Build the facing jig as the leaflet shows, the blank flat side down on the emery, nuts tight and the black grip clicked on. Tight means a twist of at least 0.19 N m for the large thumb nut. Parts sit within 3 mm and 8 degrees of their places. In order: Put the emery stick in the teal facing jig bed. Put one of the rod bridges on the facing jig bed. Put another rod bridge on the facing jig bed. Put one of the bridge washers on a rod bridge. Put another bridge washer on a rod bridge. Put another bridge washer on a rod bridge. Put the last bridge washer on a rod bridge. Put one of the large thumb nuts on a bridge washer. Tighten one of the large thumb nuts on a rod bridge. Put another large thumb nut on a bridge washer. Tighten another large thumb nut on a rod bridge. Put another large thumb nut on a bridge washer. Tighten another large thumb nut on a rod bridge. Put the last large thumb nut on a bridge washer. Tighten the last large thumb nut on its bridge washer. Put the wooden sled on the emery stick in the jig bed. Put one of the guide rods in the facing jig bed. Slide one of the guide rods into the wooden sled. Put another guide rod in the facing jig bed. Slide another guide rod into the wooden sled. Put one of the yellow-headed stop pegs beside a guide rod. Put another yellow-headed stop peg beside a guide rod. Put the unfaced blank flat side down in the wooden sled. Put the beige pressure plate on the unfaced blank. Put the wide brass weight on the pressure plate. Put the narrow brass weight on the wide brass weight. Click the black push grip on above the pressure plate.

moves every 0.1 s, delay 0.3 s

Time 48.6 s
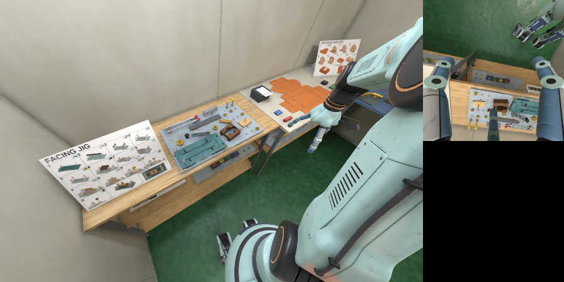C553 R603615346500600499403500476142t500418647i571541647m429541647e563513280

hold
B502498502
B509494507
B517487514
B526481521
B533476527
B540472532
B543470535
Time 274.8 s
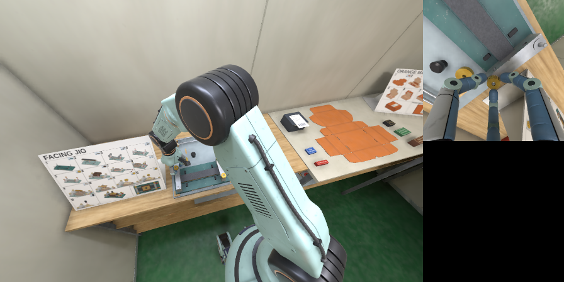C553 R455662332500600500433499426030t500478646i520511646m480512646e503537295

R500500500500448499500
R500500500500450500500
R500500500500453500500
R500500500500470500500
hold
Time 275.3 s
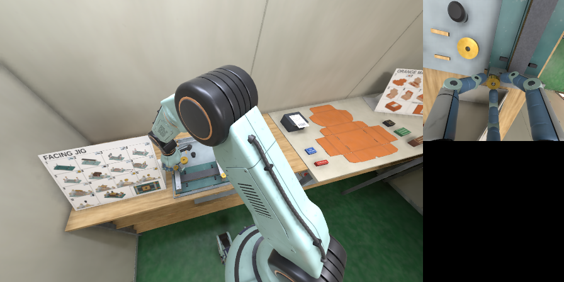C553 R455662331500600500514500401030t500478646i520511646m480512646e503537295

hold
hold
hold
R500500500500501500500t500504500i496498500m504498500
R500500500500502500500
R500500500500503500500t500504500i496498500
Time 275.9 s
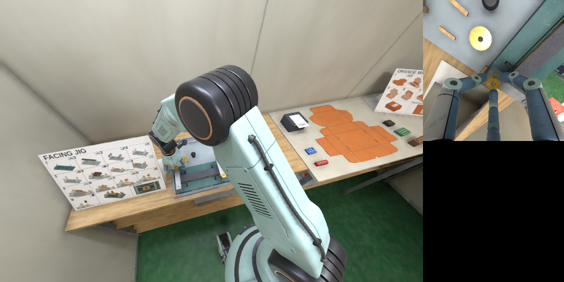C553 R455662331500600500539500408030t500478646i520511646m480512646e503537295

R500500500500507500500t500504500i496498500m504498500
R500500500500524500500t500500501i498499500m504498500
R500500500500542500500t500503499i495497498m504497498
R500500500500551500500t500511494i485492492m513490492
R500500500500552500500t500519489i477487484m522485484
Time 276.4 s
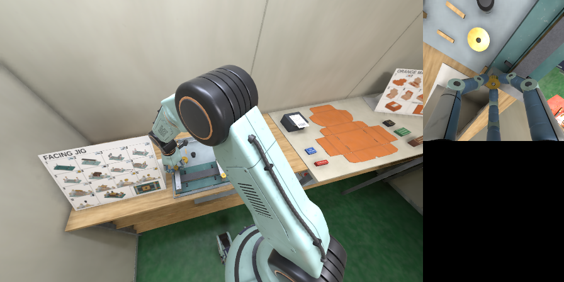C553 R455662332500600500522500402022t500482647i516509647m484511647e503537295

R500500501500552500500t500521488i475486482m524484482
R500499501500553500500i476486483m523484483
R500499501500553500500m522483484
R500499501500552501500i477485484
R500499501500552501500
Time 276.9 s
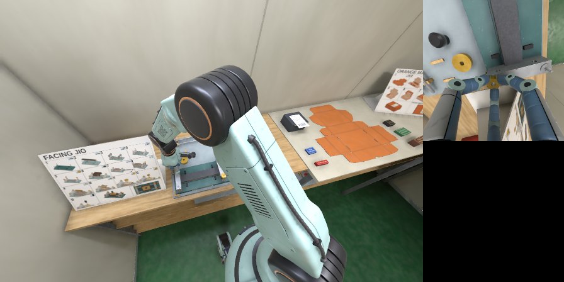C553 R455663331500600500431500427017t500483646i514509646m486510645e503537295

R500499501500552500500
R500499501499552500500
R500499501499553501500
R501499500500552500500
R501499500500552500500m521482484
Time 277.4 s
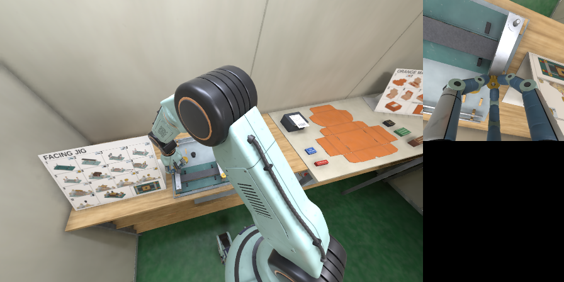C553 R455663331500600500404500527017t500483646i514508646m486510645e503537295

R501499500500552500500
R501499500500551500500
R500499500500552500500
R500499500500548500500
R501499500500530501500
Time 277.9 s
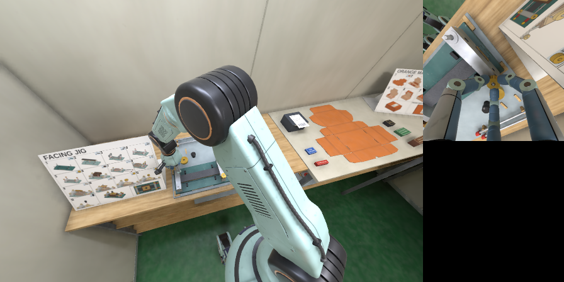C553 R455663331500600500459500591017t500483646i514508646m486510645e503537295

R500499500500512501500m520481484
R500499500500502500500
Rt500520489i475488484m518480485
Rt500515492i481490488m514484489
Rt500505498i493496497m505494497
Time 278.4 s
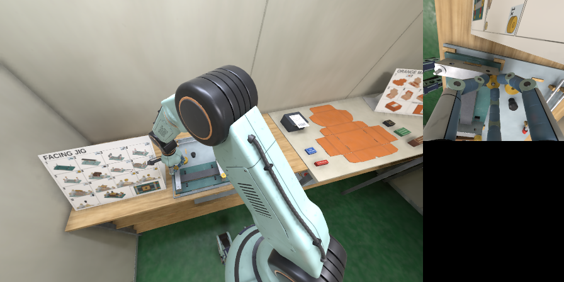C553 R455663332500600500505500600018t500483646i515507646m487510645e503537295

Rt500499500i501500500m499501500
Rt500497500i503502500m498502500
Rm497502500
hold
Rm499500500
Rt500499500i502502500m498499500
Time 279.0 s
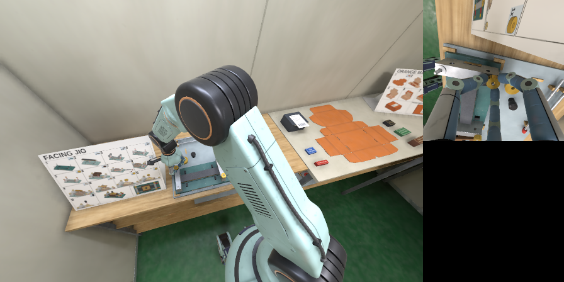C553 R455662332500600500505500600024t500479646i518509646m484513646e503537295

Rm498499500
R500497500t500498501i502502501m497499501
R500493500
R501490500
R502489500
R503491501
R502495501
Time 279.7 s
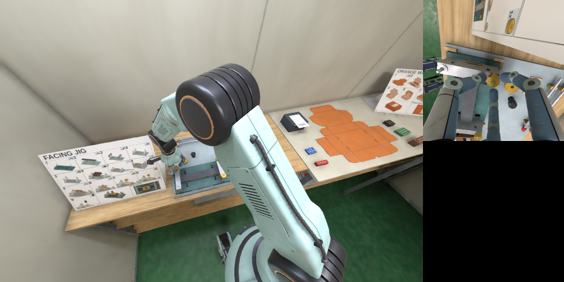C553 R455660332500600500505500600030t500477647i520511647m481511647e504535294

hold
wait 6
Rt500497501i502502501m497502501
Rt500483504i514509504m485509504
Rt500464505i533519505m467519505
Rt500453500i543525500m457524500
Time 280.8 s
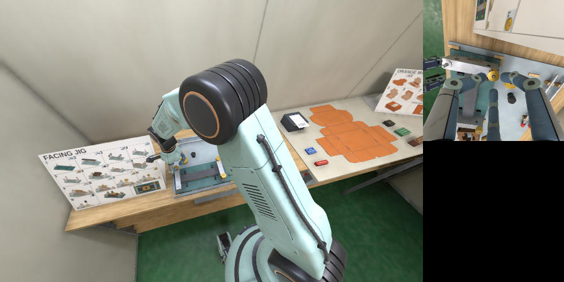C553 R456657332500600500505500600031t500477647i521511647m480512647e505534293

Rt500460496i538522495m462522495
Rt500475495m476513494
Rt500487496
Rt500494498m496502499
hold
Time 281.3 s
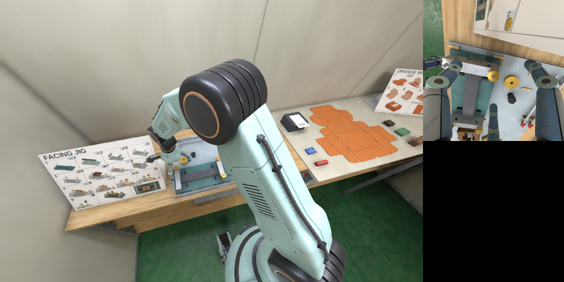C553 R456657332500600500505500600139t500423648i567539648m433539648e505534293

Rt500505500i498499500m502499500
Rt500515505i486492505m512494504
Rt500520506m514492505
Rt500520505i486492504m514492504
Rt500521504i486492503m514492503
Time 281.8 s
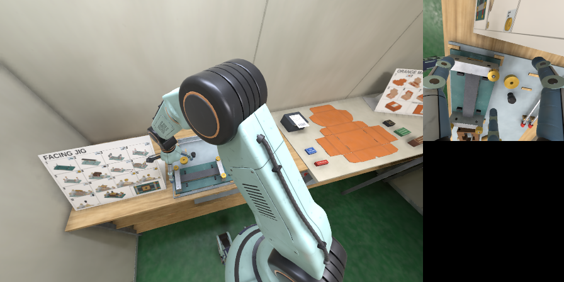C553 R456657332500600500505500600140t500423647i567539647m432539647e505534293

Rt500521502i486492502m514492502
Rt500521501i486492501m514492501
Rt500516499i486492500m514492500
Rt500512498i486492499m514492499
Rt500509498i486492499m514492499
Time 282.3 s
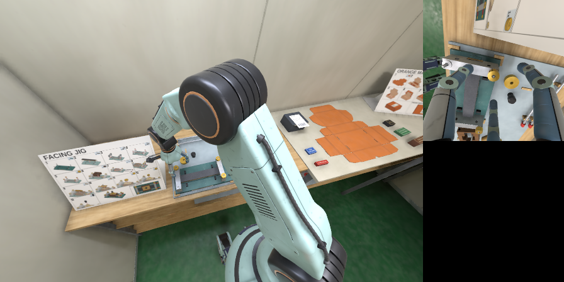C553 R456657332500600500505500600084t500456654i546526653m454527653e505534293

Rt500509497i486492498m514492498
Rt500509496i488493497m513493497
Rt500507496m509495497
Rt500494493i505503490m495503490
R501497500500498500500t500493490i505503483m495503483
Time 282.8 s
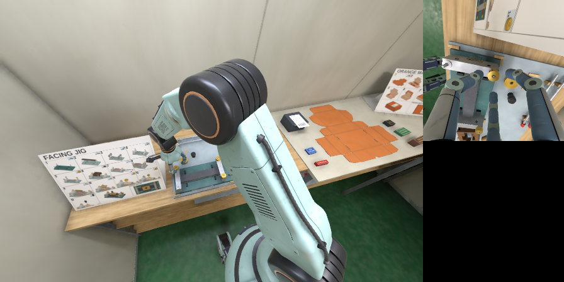C553 R456657332500600500505500600038t500475649i524514650m476514650e505534293

R503494501500494500500t500493485m495503485
R506492502500485500500t500498489i500500491m501500491
R508493502500476500500t500503494i494497498m506496498
R508495503500469500500i495497499m505497499
R507498503500464500500t500504499i495497500m504497500
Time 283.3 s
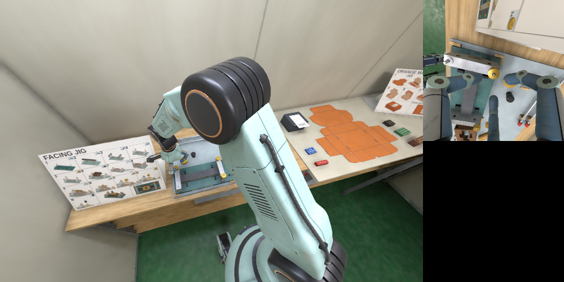C553 R458655332500600500488500599045t500469633i526515633m474515633e507532293

R506500502500463499500t500503500i499499500m501499500
R505500501500463499500t500502498i493496497m507496497
R503500501500463500500t500501499i499499499m501499499
R502500501500463500500t500505498i493496497m506497497
R501500500501462500500t500500501i501501501m499501501
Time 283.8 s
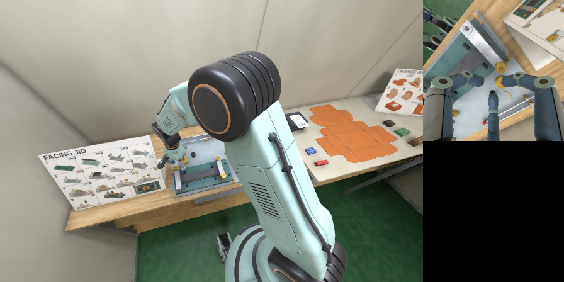C553 R461654333500600500434501575032t500475633i520511632m480511632e509531293

R500500500501462500500t500501501i502502501m498501501
R498500499500463500500t500500501m497502502
R497500499500463500500
R496501499500463500500i501500501
R495502499500463499500
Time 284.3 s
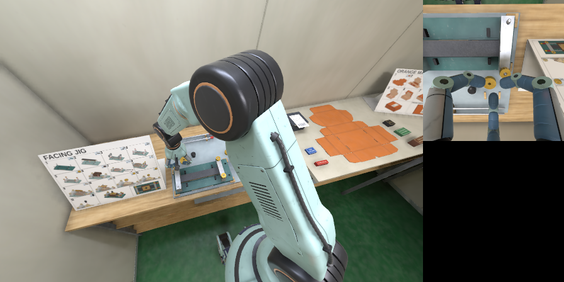C553 R461654333500600500400500507030t500477632i519511632m481511632e509531293

R493502498500463499500
R492503497500464500500
R491506497500467501500
R491510498500473500500
R494511498501483500500
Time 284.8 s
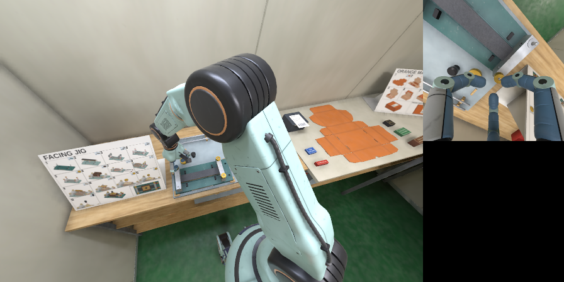C553 R458655332500600500415500447030t500477632i520511633m480512632e507532293

R497509499500492500500
R499504499500497500500
R500502500
hold
hold
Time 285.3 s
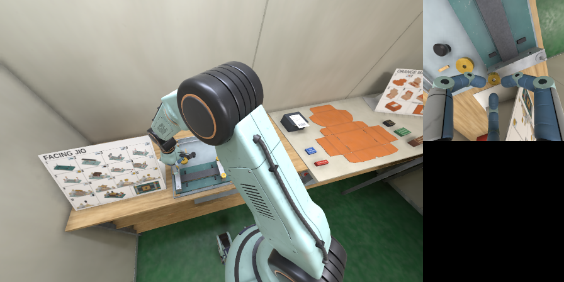C553 R455659332500600500434500425030t500477632i520511633m480512632e504535294

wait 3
R500502500
R500504500
R500508500
R500511500
R500512500
R500511500
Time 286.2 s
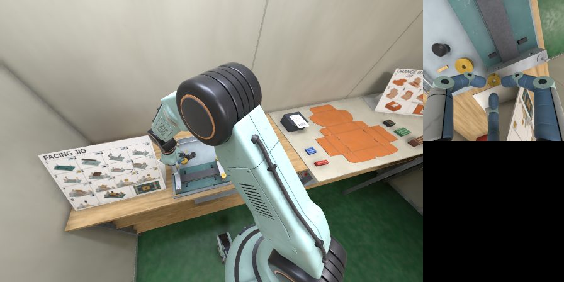C553 R455661332500600500434500425030t500477632i520511633m480512632e503536295

R500509499
R500505500
R500502500
hold
hold
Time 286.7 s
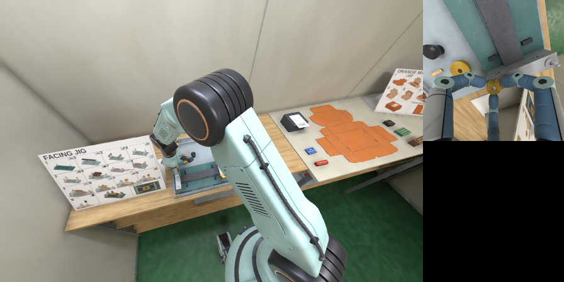C553 R456666331500600500434500425030t500477632i520511633m480512632e501539296

Rt500505500i495497500m504497500
hold
Rt500505500m504497500
Rt500504500i495497500m500500499
Rt500499500i498499499m501500499
Rt500503497i492496494m508496495
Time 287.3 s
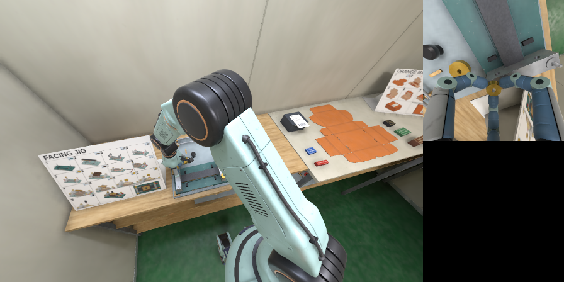C553 R455667332500600500434500425022t500482633i516509633m483510633e501539296

Rt500507494i488493490m514492491
Ri487493490
R500500500500503500500t500508495i487493491m513492491
R501499500500509500500t500507496i488493492m512493492
R501499500500513500500
R501499500500514500500m512492492
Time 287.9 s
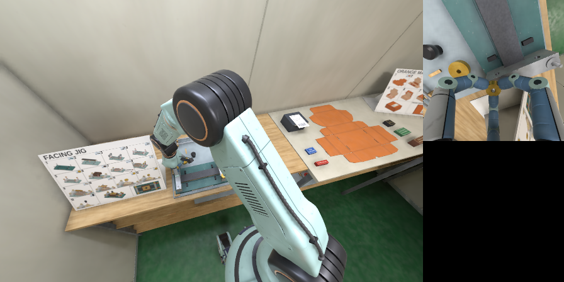C553 R455667331500600500431500427019t500483631i514508632m485509632e501539296

R501499500500514500500t500509495i485493490m513490491
R501500500500515500500t500510493i483493488m514489489
R501500499500515501500t500511493i482493487m514489488
R501499499500515501500i481494487m514489489
R501499499499515500500
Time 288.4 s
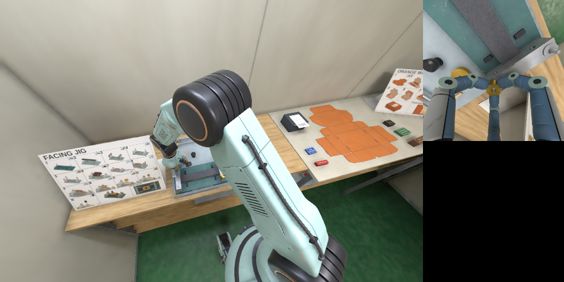C553 R455667332500600500415500448018t500483631i516506632m486510631e501539296

R501499499499515500500
R501499499500515500500
R500499499500514500500
R500499500500514500500i481496487m513487488
R500499500500515500500
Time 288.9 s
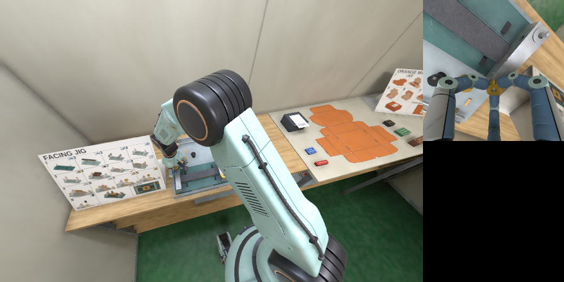C553 R456667331500600500404500472018t500484631i516505632m486511632e501539296

R500499500500515500500i481499488m512485488
R500499500500515500500
R500499501500515500500
R500499501500514500500i480501488m511484488
R500499501500514500500
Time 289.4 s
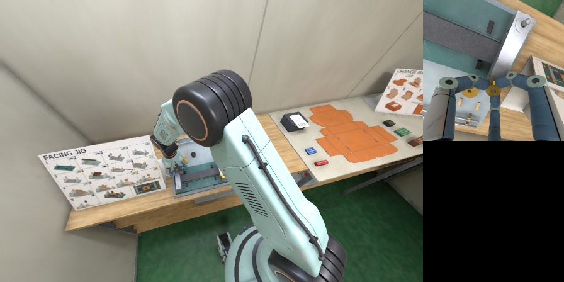C553 R455667331500600500400500497017t500484631i515503631m487511631e501539296

R500499501500515500500i479503488m511482488
R500499501500515500500
R500499501500515500500i479505489m510481488
R500499501500515500500
R500499501500516501500i478507489m509479488
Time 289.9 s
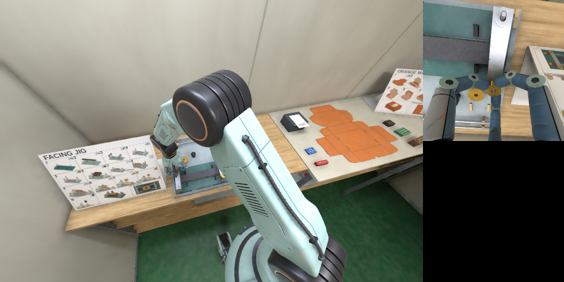C553 R456667331500600500403500525017t500484631i516501631m488513631e501539296

R500499501500513501500i478508488m508478487
hold
Ri479509489m508476487
hold
hold
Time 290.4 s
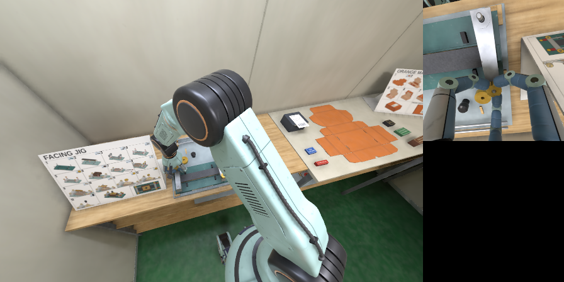C553 R456667331500600500409500542017t500484631i515500631m488514631e501539296

Rt500505497i490502495m507489494
Rt500501500i499500500m501500500
Rt500498500i502501500m498501500
Rt500496500i503503500m495501500
Rt500494500i505507500m493500500
Rt500494500i504510500m493498500
Rt500497501i504510501m496497501
Ri500508501m498497501
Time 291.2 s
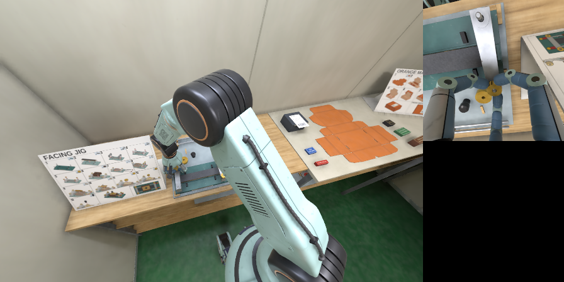C553 R455667331500600500410500543024t500481631i519500631m486516632e501539296

R500498500i498504501m500498501
R500493500m500498500
R503487501
R509482505
R520485512
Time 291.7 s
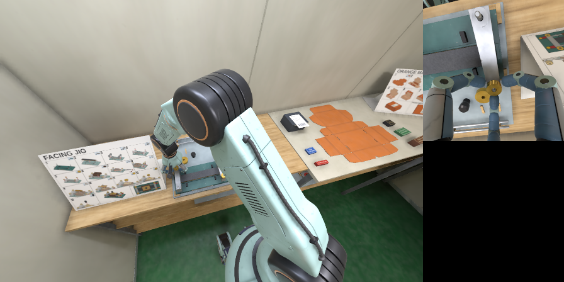C553 R455665332500600500410500543031t500477632i521512632m480512633e502538296

R532492520
R540499525
R545504527
R546506528500500499500
R547507528
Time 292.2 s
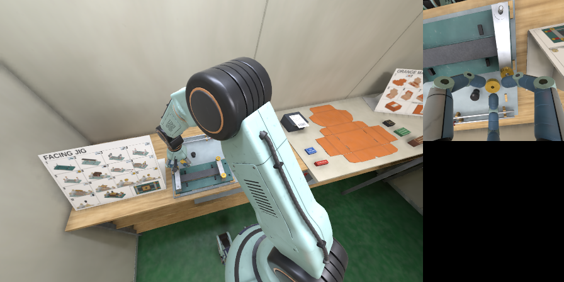C553 R466659338499600500410499543031t500477632i520512633m480512633e511533298

R546507528
R547507529
R547507529
R547507528
R547507528
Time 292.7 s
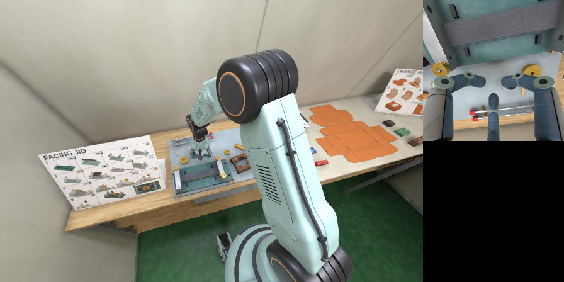C553 R494663355499600500410500543031t500477632i520512633m480512633e522535306

R546507528
R546507528
R546506529
R547507528
R547508528
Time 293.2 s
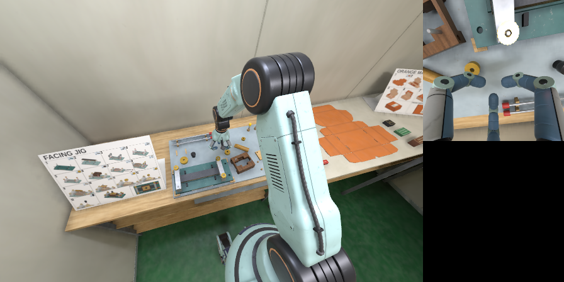C553 R517667369499600499410500543031t500477632i520512633m480512633e534540315

R545508528
R544508527
R536507522
R524506515
R512503507
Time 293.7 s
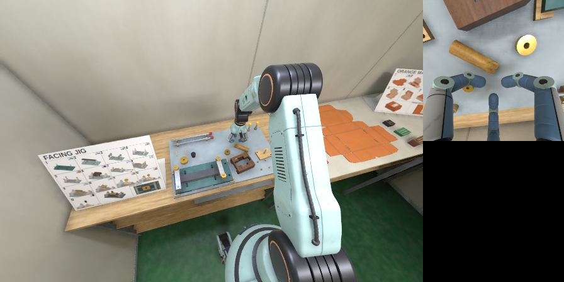C553 R544671386499600499410500543031t500477632i520512633m480512633e547549324

R505501503
hold
hold
R500500500
hold
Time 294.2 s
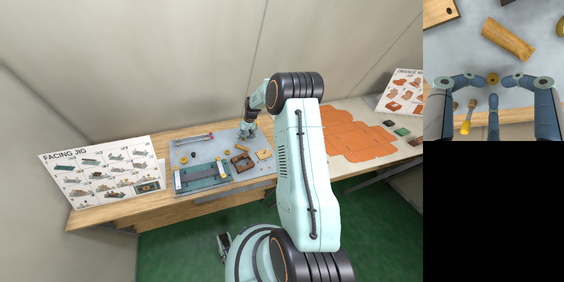C553 R551673391500600500410500543031t500477632i520512633m480512633e550552326

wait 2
R500501500
R500504500
R500508500
R500511500
R500512500
R500512500
R500509500
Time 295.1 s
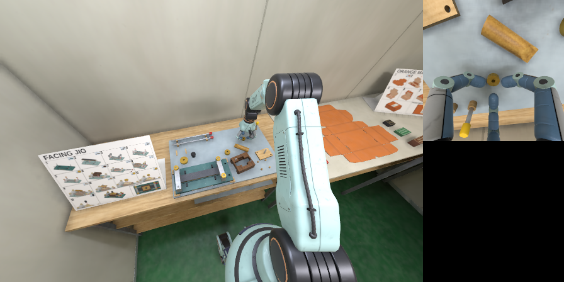C553 R551675390500600500410500543031t500477632i520512633m480512633e550554327

R500506500
hold
hold
R500500500
hold
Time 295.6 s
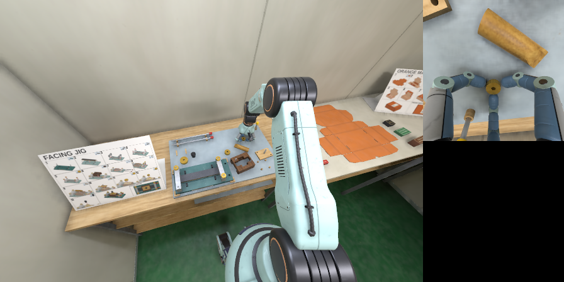C553 R551680391500600500410500543031t500477632i520512633m480512633e550557328

Rt500505500i496497500m504497500
hold
Ri496497500m504498500
Rt500503500i496497500m505498500
Rt500499500i499500500m501500500
Rt500501498i496498497m504498497
Rt500504497i493496495m507496495
